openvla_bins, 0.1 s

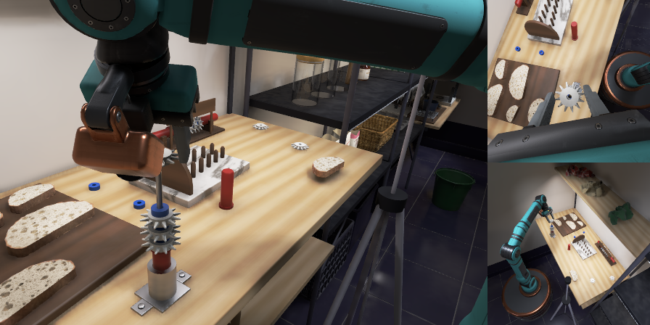R -108 -17 480, -1 60 80, 99 10 -6, 55. Base. Camera 430, 6 -91 -42

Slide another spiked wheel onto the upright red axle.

128 130 129 128 128 128 104 128 128 128
